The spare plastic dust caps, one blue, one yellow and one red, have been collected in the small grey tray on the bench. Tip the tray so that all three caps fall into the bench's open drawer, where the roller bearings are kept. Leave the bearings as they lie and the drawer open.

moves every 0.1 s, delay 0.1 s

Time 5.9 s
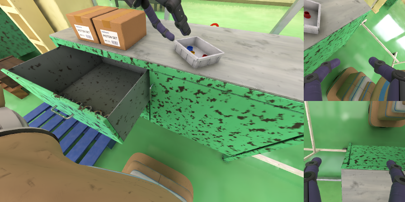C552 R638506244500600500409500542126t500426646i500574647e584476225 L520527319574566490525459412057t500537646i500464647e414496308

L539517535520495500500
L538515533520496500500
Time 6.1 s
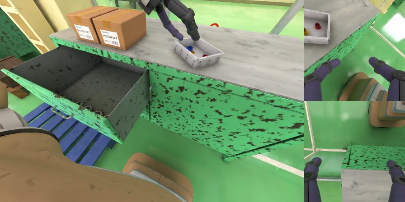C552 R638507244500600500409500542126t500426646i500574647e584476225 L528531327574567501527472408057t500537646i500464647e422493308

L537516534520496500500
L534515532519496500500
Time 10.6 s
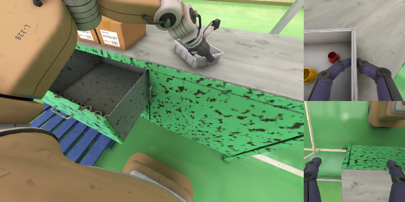C552 R638507244500600500409500542126t500426646i500574647e583476225 L565564354571564529537501407000t500505645i500491646e462508315

L499481499506500502500
L499474498509500503500
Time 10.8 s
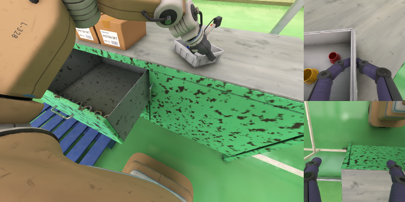C552 R638507244500600500409500542126t500426646i500574647e583476225 L565562354570564530537504407000t500505645i500491646e462508315

L495469497510500504500
L488469495509499503500
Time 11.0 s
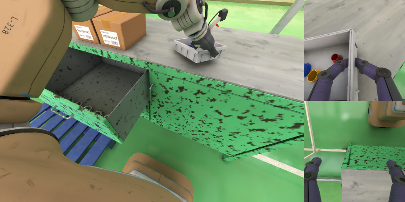C552 R638507244500600500409500542126t500426646i500574647e583476225 L564554354568564536537513408000t500504645i500490647e463502311

L477472493505499502500
L467475491501498500500t500479488i500535477e472479495
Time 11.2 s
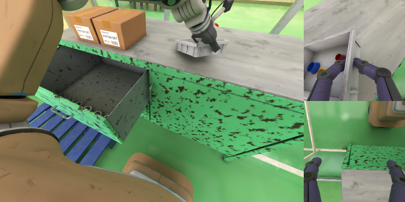C552 R638507244500600500409500542126t500426646i500574647e583476225 L560548352567563539537517409000t500503644i500489648e459497309

L459478490499498499500
L453479488497498498500
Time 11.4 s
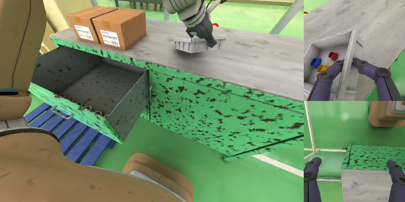C552 R638507244500600500409500542126t500426646i500574647e583476225 L554545351567563540538517409000t500503644i500489648e455495309

L452481487496497498500t500481489i500536475
L450481487496497497500
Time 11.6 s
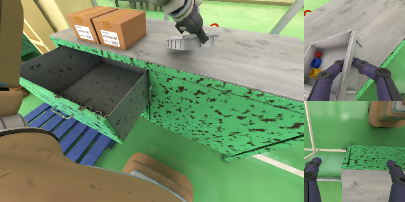C552 R638507244500600500409500542126t500426646i500574647e583476225 L541540347567562540541513410000t500503644i500489648e439490308

L450482488496497497500
L450483488495497497500
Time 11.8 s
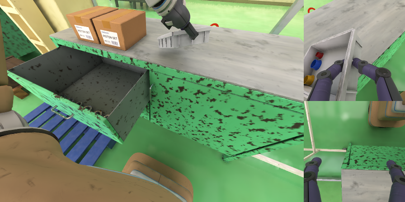C552 R638507244500600500409500542126t500426646i500574647e583476225 L533537345568562539543510410000t500503644i500489648e434489307

L451484488494496497500e453509495
L451485488494496496500e454517497
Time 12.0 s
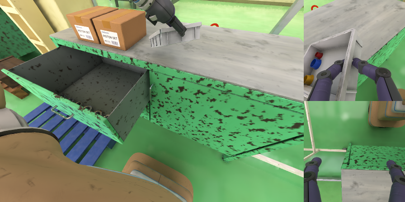C552 R638507244500600500409500542126t500426646i500574647e584476225 L520533342569561539546504411000t500503644i500489648e417491305

L450486489494496496500e455524499
L452487490494495496500e460528500
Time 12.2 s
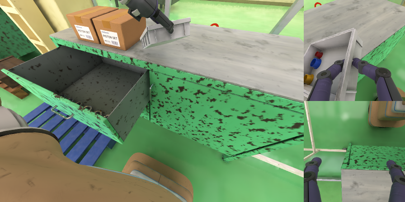C552 R638507244500600500409500542126t500426646i500574647e584476225 L512531340570560538548500412000t500503644i500489648e412493304

L459490492495495496500e468526499
L468493495495496496500t500482490i500537474
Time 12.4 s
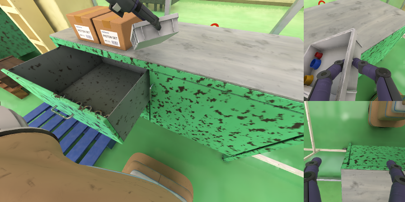C552 R638506244500600500409500542126t500426646i500574647e584476225 L502528338571559538551494414000t500503644i500489648e403499304

L483496497
L494498498499499500500
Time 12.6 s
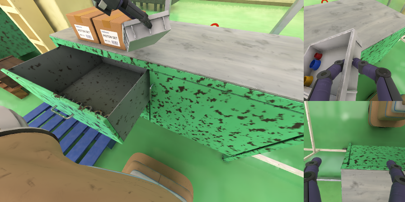C552 R638506244500600500409500542126t500426646i500574647e584476225 L496527337572558538553490416000t500503644i500489648e396504302

L500499499
hold
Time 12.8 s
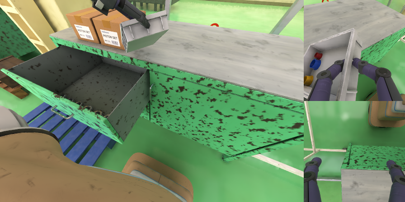C552 R638506244500600500409500542126t500426646i500574647e584476225 L496527337571559538553490416000t500503644i500489648e396504302

hold
hold
